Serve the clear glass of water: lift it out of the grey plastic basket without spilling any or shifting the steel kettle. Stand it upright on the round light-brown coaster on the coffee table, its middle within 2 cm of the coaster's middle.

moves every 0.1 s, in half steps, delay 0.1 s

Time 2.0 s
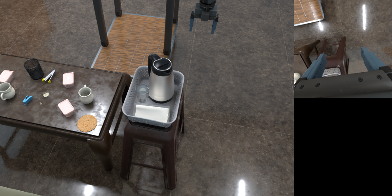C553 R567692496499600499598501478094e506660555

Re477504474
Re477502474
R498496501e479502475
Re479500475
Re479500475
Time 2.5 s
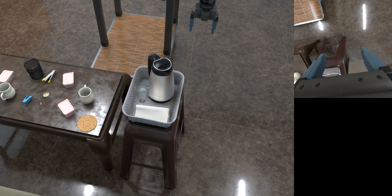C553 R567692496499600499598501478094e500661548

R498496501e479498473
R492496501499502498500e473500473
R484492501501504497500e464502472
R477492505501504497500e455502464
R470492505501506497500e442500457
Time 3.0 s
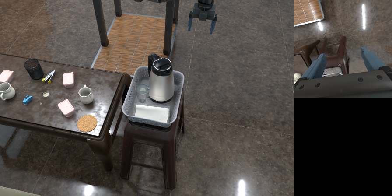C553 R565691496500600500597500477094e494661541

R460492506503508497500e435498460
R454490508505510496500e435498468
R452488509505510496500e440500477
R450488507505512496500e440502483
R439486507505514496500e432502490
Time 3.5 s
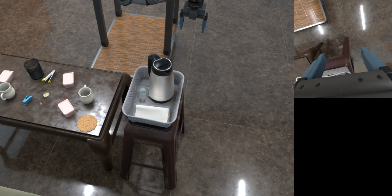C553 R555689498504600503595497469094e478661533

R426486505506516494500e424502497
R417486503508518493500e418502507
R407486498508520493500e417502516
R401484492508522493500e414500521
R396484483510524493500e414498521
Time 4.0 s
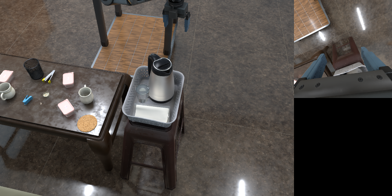C553 R537687498510599507589494456094e458662534

R391486474510526493500e426500530
R392490465510526493500e439500532
R396492457510526491500e427486515
R400494448510524491500e406466488
R402496441510526491500e393450473
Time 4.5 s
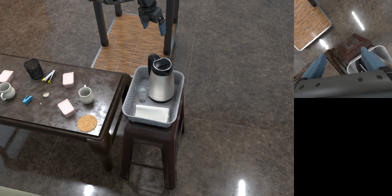C553 R508684488521597512575492434094e439661540

R410498434508526491500e397440468
R414500429508526491500e402432464
R421504422510524491500e431442467
R429510415510524491500e466462471
R446516408508526491500e494478468
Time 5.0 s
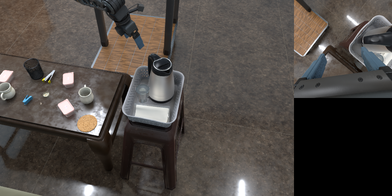C553 R486685469532594515558493419094e415647532

R461524403508526491500e508482458
R483532400507526489500e522480445
R503538396507526489500e541484437
R525542402506526492500e559488435
R543546411506524492500
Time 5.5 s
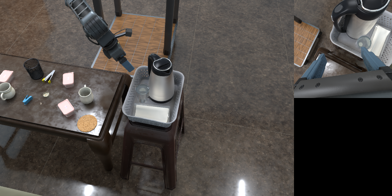C553 R480694443543589514537497407094e418641519

R551542423506522492500
R550536438504518492500
R540524460501514496500
R527514479499508498500
R514506491500504500500
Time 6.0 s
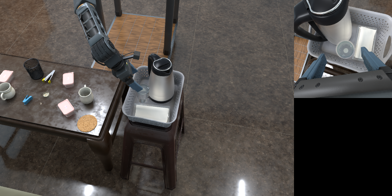C553 R491703427550586511521500402094e433637505

hold
hold
hold
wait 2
R499494503
hold
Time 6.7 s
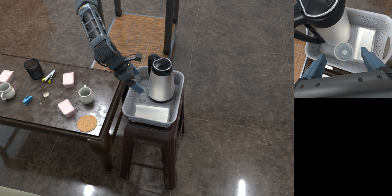C553 R492704426550586510520500402094e435637504

R499494503
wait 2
R501498502
R501506504
R506516505
R510532505
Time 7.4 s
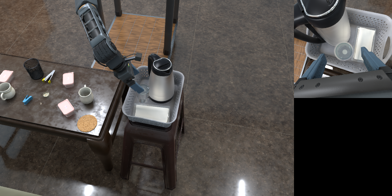C553 R492704427550586510520500402094e435637505

R514546504
R516552505
R518548505
R514540504
R511530503
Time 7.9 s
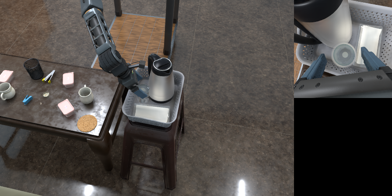C553 R496716428550586511520500402094e441639504

R509518501
R505510503
hold
hold
R500496500500500500460
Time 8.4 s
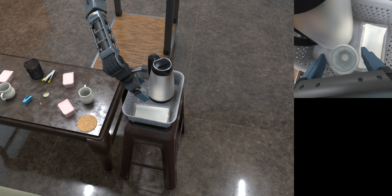C553 R498722428550586510520500402094e445639503

R500496500500500500460
R501496502500500500460
R499496503500500500460
R499496503500500500460
R500496500500500500460
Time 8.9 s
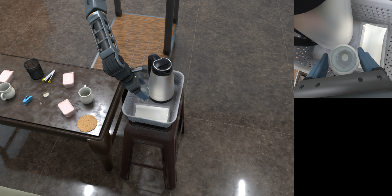C553 R498722428550586511520500402073e445639503

R501496502500500500490
R501500502498500501490
R501498502498500501490
R501498502500500500490
hold
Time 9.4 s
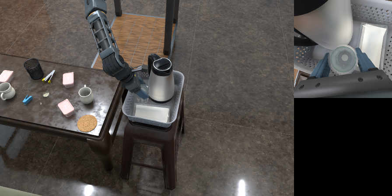C553 R498721428550586510520500402066e445639503

hold
hold
hold
hold
hold
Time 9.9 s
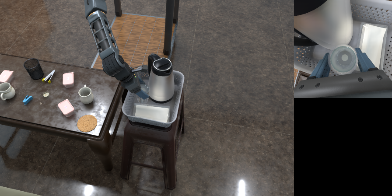C553 R498721428550586511520501402066e445639503

R499490503e487498500
R498478501e484496501
R495454497
R495432497
R491414499
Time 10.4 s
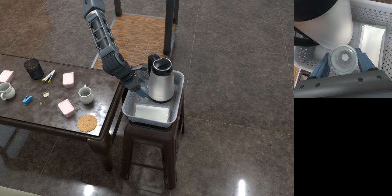C553 R497718428550586511520500402066e442639503

R489408499
R485414499e463486503
R478432497499502498500e469486501
R466454492499510498500e471492507
R455472489500518500500
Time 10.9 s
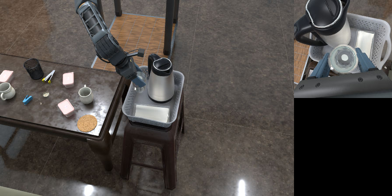C553 R494698427550586510519500402066e433637505

R446490490500528500500
R441500487500534500500
R439510486500536500500
R439516486500538500500
R439518488500538500500
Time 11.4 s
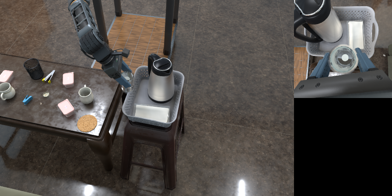C553 R482696424552586499498500400066e427639511

R439518486500538500500e485516532
R439518486498538501500e486514528
R439520486498540501500e488514529
R439520488500540500500
R439518488500538500500
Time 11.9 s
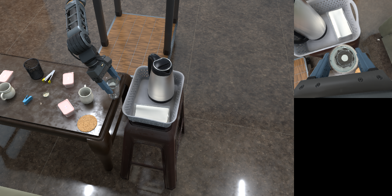C553 R464703419547586480461500408066e423644519

R438520488500538500500
R437518486498538501500
R437518486500538500500
R439518488500538500500
R439518486498538501500
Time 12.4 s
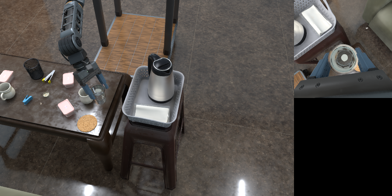C553 R450708415539586466435500424066e423647524

R439518488498538501500e496504508
R442516489500536500500
R446514490500532500500
R455512491500526500500
R465508494500522500500
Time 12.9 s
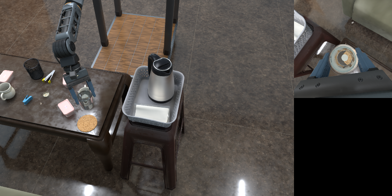C553 R433715411525586455412500452066e423648526

R475502495498514501500
R485502499498508501500
R492500501500504500500
R498496501
hold
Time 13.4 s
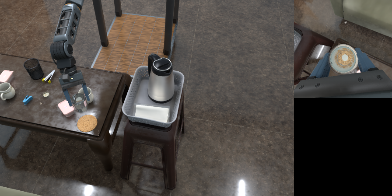C553 R427717410519586452407500463066e423648525

hold
hold
hold
hold
R503494501
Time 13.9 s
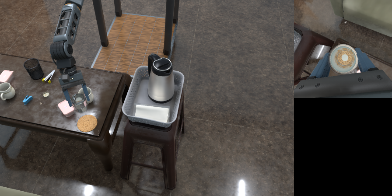C553 R427717409519586452407501463066e423648525

hold
hold
hold
hold
hold
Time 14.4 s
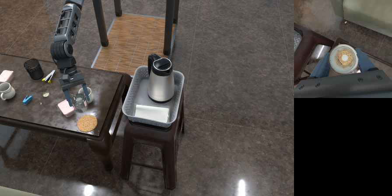C553 R427717409519586452407501463066e423648525

R501498502
R501508502e496512499
R501524502e496530499
R498540501e498544501
R500548500e501546497
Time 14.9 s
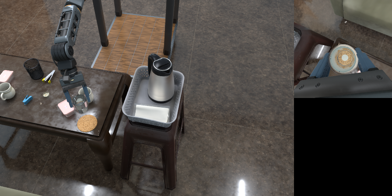C553 R427720410519586452407501463066e423650525

R501550502e503544497
R501542502e502542499
R499536503e500542500
R500536500e500542500
R501536502e500544500
